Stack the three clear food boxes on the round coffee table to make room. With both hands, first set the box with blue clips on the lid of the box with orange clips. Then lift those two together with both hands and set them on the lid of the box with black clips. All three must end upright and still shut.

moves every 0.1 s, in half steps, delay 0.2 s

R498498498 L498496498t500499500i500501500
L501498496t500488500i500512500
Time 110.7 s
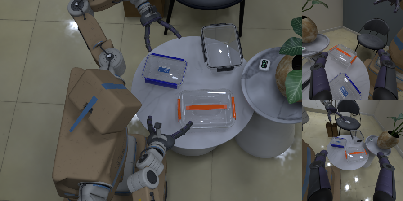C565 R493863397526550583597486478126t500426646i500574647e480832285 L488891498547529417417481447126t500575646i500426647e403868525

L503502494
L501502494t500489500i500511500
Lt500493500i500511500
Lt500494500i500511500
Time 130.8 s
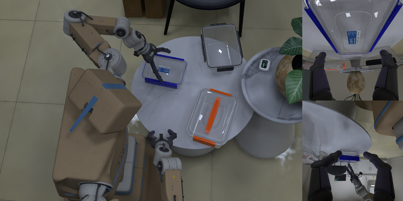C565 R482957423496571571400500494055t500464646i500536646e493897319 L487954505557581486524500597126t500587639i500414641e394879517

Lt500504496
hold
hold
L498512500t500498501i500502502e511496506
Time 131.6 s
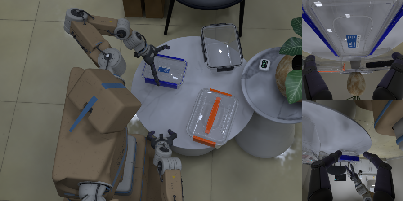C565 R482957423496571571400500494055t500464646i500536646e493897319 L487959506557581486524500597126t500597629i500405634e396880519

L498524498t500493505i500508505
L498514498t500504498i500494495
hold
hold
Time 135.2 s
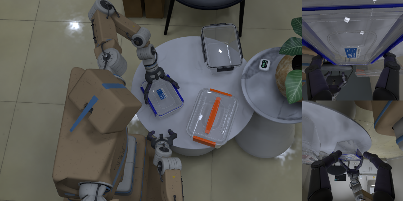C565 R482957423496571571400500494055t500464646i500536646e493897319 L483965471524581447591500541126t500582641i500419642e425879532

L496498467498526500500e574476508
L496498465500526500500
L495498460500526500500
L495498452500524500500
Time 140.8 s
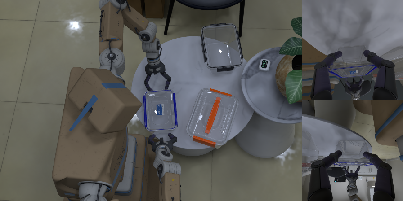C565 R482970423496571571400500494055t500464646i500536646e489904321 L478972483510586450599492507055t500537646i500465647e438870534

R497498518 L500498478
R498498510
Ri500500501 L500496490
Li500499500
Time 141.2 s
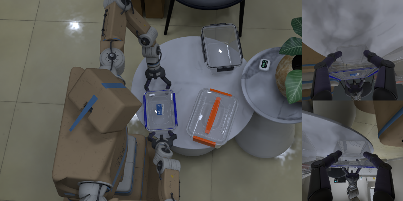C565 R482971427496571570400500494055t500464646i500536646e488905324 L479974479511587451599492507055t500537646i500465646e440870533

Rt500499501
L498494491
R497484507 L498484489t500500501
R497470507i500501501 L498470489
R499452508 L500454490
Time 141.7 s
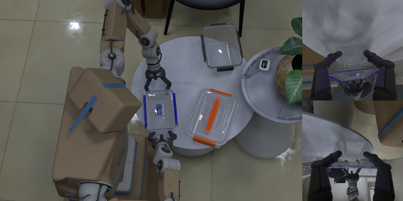C565 R482971427496571570400500494056t500463646i500536646e489904324 L479973479511587452599491507055t500537646i500465646e439870534

R499440508 L500440490
R500428508 L504426491i500498501
R505420507502502500500 L510418490496504501500
R511418504502504500500 L521420488496506501500
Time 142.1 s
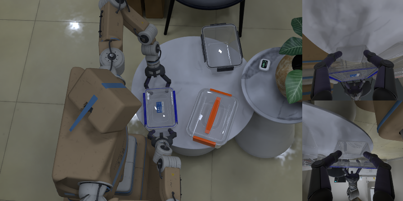C565 R482961427496571570400500494056t500464646i500536647e492899323 L479964479511587452599491508055t500537646i500465646e431869533

R518420501502506500500 L531422487498506500500
R524428501502506500500 L539428485498508500500
R531434498502508500500t500499500 L548434483496510499500t500500499
R537440497502510500500 L559442481496512501500
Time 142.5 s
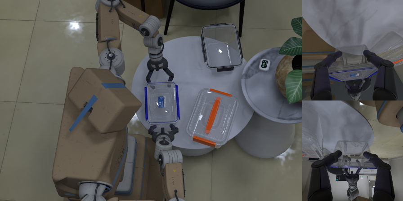C565 R485945426498572570400500497056t500463646i500536647e496889322 L484948478510587452600491504055t500536647i500464647e432867533

R542452496502512500500 L567452480498512502500
R548468495502514498500e506474491 L571466479498512500500
R550478493502514498500 L577478478498514498500t500501500
R552488494502514500500 L577488478498514500500
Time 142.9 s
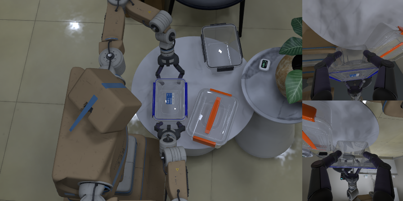C565 R494935424504572570400500505056t500463646i500536647e498882320 L497938476505587451600492496056t500536646i500464647e448866533

R552492494502514500500i500502500 L578492476498514500500t500501501
R552494494502514498500t500500499 L578494476498514498500
R552494494502514498500 L578494476498514498500e591490462
R554496496502514498500 L578496476498514500500
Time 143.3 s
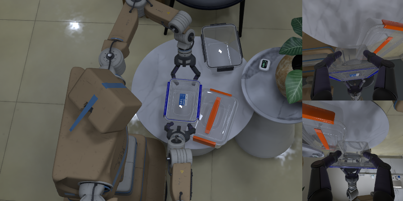C565 R506934421510572569401500515056t500463646i500536647e498880317 L514936472500587450599492486056t500536646i500464647e467866528

R554494496502514500500 L580494476498514498500t500502500
R554494494502514500500t500500501 L578494476498514498500
R552494494502514498500 L576494476498512498500
R548496495502512498500t500501501 L570494476500512500500
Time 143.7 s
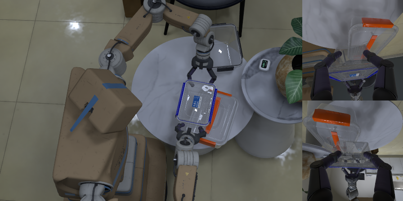C565 R517934419517572568403500525057t500463645i500537646e498880317 L531936469495586450597492476056t500536646i500464647e485863516

R541496498502510498500 L559494479500510500500e568478417
R531494500502508498500t500501501i500500501 L544492482498508498500i500500499e549482432
R520492502502506498500 L529490485498506498500e535490445
R510494502 L514492488
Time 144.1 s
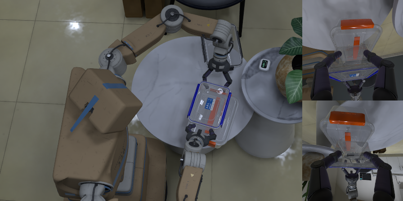C565 R527934417523571566406500533057t500463646i500537646e498880317 L545937466490586451594492468056t500536646i500463647e498860501

L504494491
hold
hold
R499506504 L495504493i500501501
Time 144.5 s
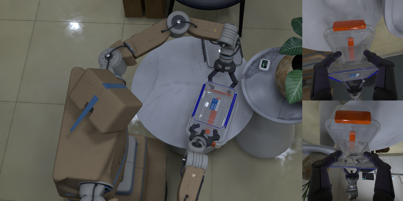C565 R530933416525571566406500535056t500463647i500536647e498880317 L549936465490586451594492466057t500537646i500463646e501859497

R499518504i500500499 L495516493t500501501
R499524504t500501499 L495522493
R499522504 L495520493
R499518504 L495516493
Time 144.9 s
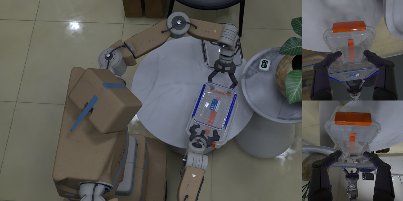C565 R530937416525571566406500535056t500463647i500536647e498882317 L549939465490587451594492466057t500537646i500464647e501861497

R499514504 L495514493
R499506504t500501500 L495508493
Lt500500499
R497498504i500500501
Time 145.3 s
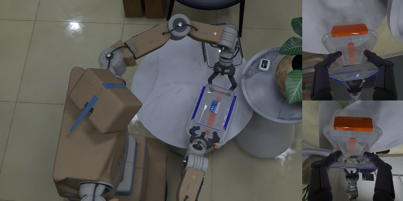C565 R530941417525571566406500535056t500464646i500536646e497884318 L549944465490586451594491466057t500538647i500464647e501863497

Lt500499499
R498496500t500498501i500502501 L497496495t500501500i500498500
R494496487i500503501 L502496511500498500500t500502500
R489494470t500497500 L507496530t500507500i500493500
R483484458 L502490545506494499500t500517500i500482500
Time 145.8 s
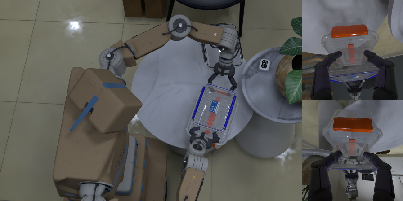C565 R530941417525571566406500535055t500464646i500536647e497884317 L549944465490586451594491466057t500537646i500464647e501863496

R481470458e502478460 L493482550514492499500t500527500i500472500
R486460469i500500499e504470470 L484480544522488500500t500530500i500472500
R488456477e502472480 L479480537526484501500t500519500i500479499
R489456482e501476484 L476478530529482499500t500508500i500488499
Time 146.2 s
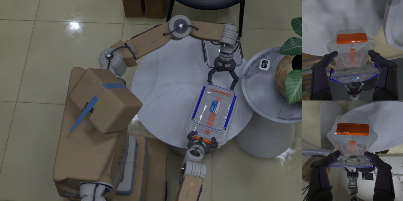C565 R527937409525571566406500535061t500461646i500538647e497881308 L549942475493590456595493470099t500559647i500443648e500861499

R491460482 L477478526529484499500t500504499
R491460482 L479480527531484500500t500504499
R489460482 L481480527531484500500t500502500i500499500e493472507
R489458484 L478480528526484501500e494472501
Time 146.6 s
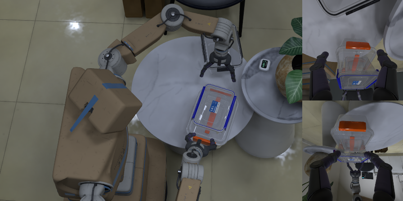C565 R525930405525570566406500535061t500461646i500538646e497877305 L546939482497596473598498480126t500573646i500427646e495857505

R491460484 L478480528524486501500e497476495
R492466486 L481484523520490500500e499480494
R492476488 L487488516512492500500e501488494
R495486493 L490492508506496501500e503494494
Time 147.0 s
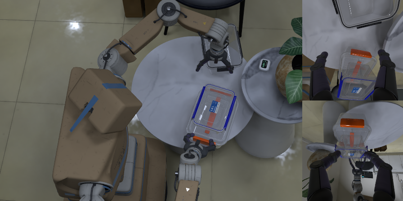C565 R523921402525570566406500535061t500461646i500538646e497872302 L542936489499600492600500492126t500575646i500426646e492851507

hold
R498496498
hold
L498496498
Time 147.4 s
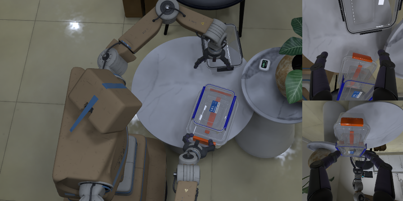C565 R523918400525571566406500535061t500461646i500538646e496870300 L540935491499600498600501495126t500575646i500426646e491849507

hold
R498504500e501518504 L498502498e507516497
R498518500e503550507 L496518497e508546501
R498534500500500502500e504576509 L498536500e509568506
R498542500e504584511 L498542500e509564504
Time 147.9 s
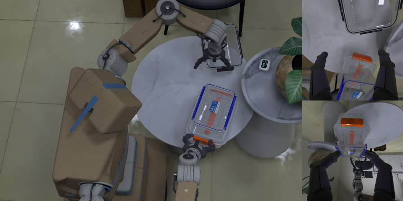C565 R523920400525571566406500535061t500461646i500538646e497874301 L540937491499600498600501495126t500575646i500426646e492853508

R498536500e504574509 L498536500e508546501
R496522499500500498500e506558509 L498520500e506532501
Re504536509
hold
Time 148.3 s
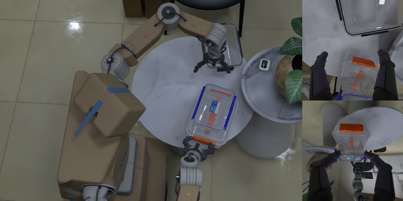C565 R523929400524571566406500535061t500461646i500538646e498890303 L540945491499600498600501495126t500575646i500426646e492864510

hold
R498500498
L498498498
Rt500505500i500495500 L500496500t500507496i500493496
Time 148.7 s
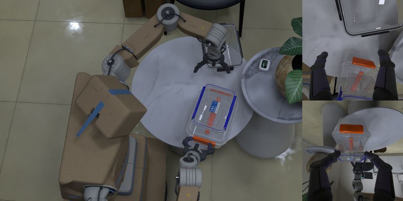C565 R522929400525571566406500535061t500461646i500538646e498891303 L540945491499600498600501495126t500575646i500426646e492864510

R500504502505500497500 L504494509501498494500t500519487i500481487
R501510504511500496500t500505500 L510496520504498489500t500526480i500473482e491488504
R505518507520500494500t500505500i500495500 L516500532508496487500t500521483e493484503
R505522507528500491500t500503500 L521504539510492488500t500511490e498490500
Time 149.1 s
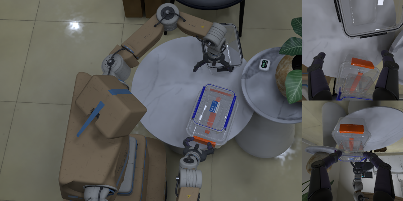C565 R523930401525568569406500535052t500465646i500534646e497894302 L542945494503600500600497496126t500591636i500411638e491863511

R505526507531500487500t500510498i500484497 L524508543514490492500t500503497
R505526507533500486500t500505499i500493499 L528510544516490499500
R507526507533500488500t500512497i500484496 L535510541519488508500
R507524505529500489500t500496502i500506502 L540506536518488512500i500497498
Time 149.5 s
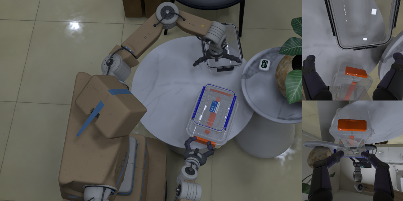C565 R525935404530550581406500534034t500473645i500524645e487911295 L548947503507599509600492502126t500601626i500401631e493862509

R506518503520500492500t500495502 L536498527516492511500
R501512504513500494500 L529492518511496508500
Rt500497500 L515492507506498503500
Ri500502500
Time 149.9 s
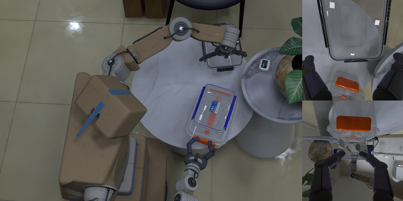C565 R526939405532535588406500534041t500471646i500528647e480921293 L556948510498598520600500508126t500602626i500398629e505866491

hold
hold
hold
hold
L494496499
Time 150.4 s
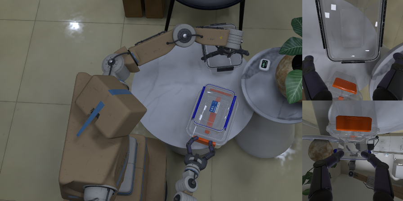C565 R526940405532534588406500534044t500470646i500530647e479921293 L557947510498598521600500508126t500602626i500398629e506866490

L492496499
hold
L494496497
hold
hold
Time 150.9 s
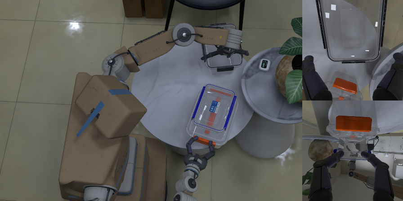C565 R526940405532534588406500534044t500470646i500530647e479921293 L556947510498598521600500508126t500602626i500398629e506866490

L496508499
L496522499
L496534499
L496540499500502498500
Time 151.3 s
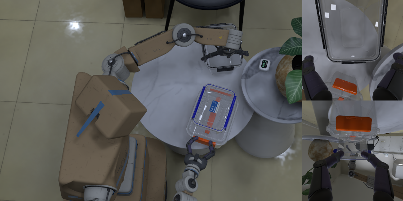C565 R526940405532534588406500534044t500470646i500530647e479921293 L556950510498598521600500508126t500602626i500398629e506867490

L496536499
L496528499
L496516497
L496504497
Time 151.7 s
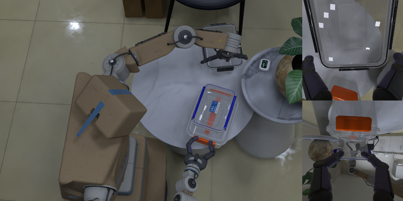C565 R526940405532534588406500534044t500470646i500530647e479921293 L556958511499598521600500507126t500602626i500398629e506872491

hold
L496496499t500499501i500501501
Lt500488510i500513508
hold
Lt500489509i500512508
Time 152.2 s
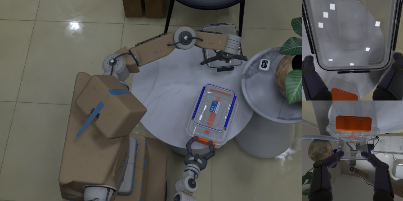C565 R526940405532534588406500534044t500470646i500530647e479921293 L556959511499598521600500507126t500601627i500398629e506873491

Lt500497501i500506504
Lt500489505i500519511
Lt500481509i500533516
L489498496498500502500i500533515
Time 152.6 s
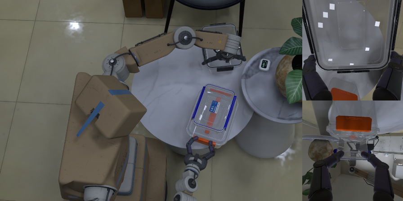C565 R526940405532534588406500534044t500470646i500530647e479921293 L556959511499598521600499507126t500595632i500404633e506873491

L477498494496500501500t500481510i500535515
L459500492490500498500t500480510i500533514
L445500490486500497500t500479511
L434500483482498499500t500479511i500531513
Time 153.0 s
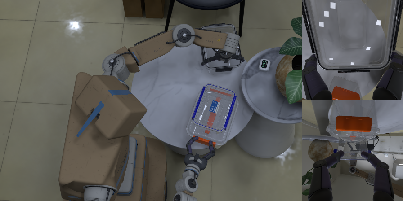C565 R526940405532534588406500534044t500470646i500530647e479921293 L553959510499599517600500507126t500595631i500407635e503871497

L429502478480498498500
L429500476480500498500
L429500476480500500500
L430502473480498500500
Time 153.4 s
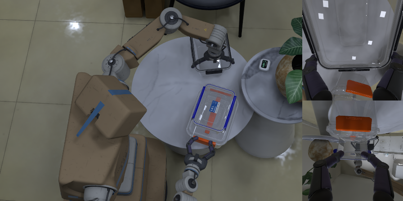C565 R526940405532534588406500534044t500470646i500530647e479921293 L539959505501600504600499507126t500595631i500408635e490870513

L430502471480498500500
L433502467480500500500i500529513
L433502465480500498500
L434502463478500498500
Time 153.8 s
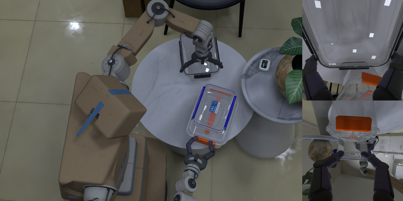C565 R526940405532534588406500534044t500470646i500530647e479921293 L526959499501599490600500507126t500595631i500408635e478872523

L438502462480500500500
L439502458480498500500
L441502454480498498500t500477512
L442502452480500498500
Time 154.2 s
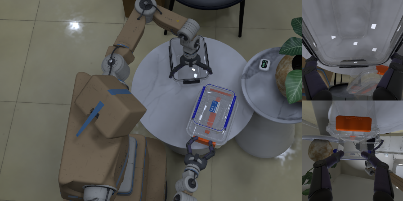C565 R526940405532534588406500534044t500470646i500530647e479921293 L513959491502597476600500507126t500595631i500408635e465875529

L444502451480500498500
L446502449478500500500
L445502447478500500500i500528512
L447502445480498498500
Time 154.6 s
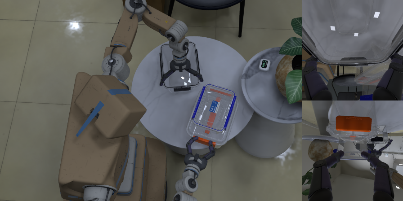C565 R526940405532534588406500534044t500470646i500530647e479921293 L503959481503593462600500507126t500595631i500408635e455877532

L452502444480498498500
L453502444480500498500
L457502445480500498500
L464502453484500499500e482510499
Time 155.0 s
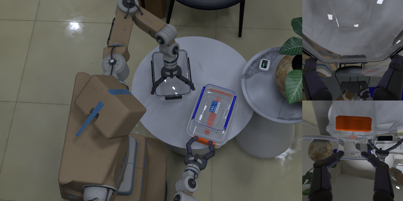C565 R526940405532534588406500534044t500470646i500530647e479921293 L493958470504586450600499507126t500595632i500407634e447879533

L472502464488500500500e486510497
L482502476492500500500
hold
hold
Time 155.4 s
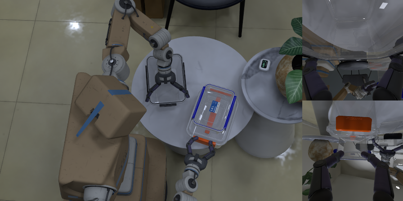C565 R526939405532534588406500534044t500470646i500530647e479921293 L488958462505581442600499507126t500594632i500408635e444880533

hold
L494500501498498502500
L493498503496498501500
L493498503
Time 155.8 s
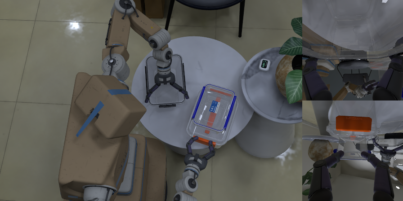C565 R526940405532534588406500534044t500470646i500530647e479921293 L488958462504581442600499507126t500594632i500408635e444880533

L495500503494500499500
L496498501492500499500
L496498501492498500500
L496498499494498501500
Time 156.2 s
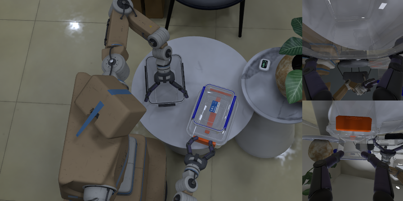C565 R526940405532534588406500534044t500470646i500530647e479921293 L488958463505578438600500507126t500593633i500408634e441881533

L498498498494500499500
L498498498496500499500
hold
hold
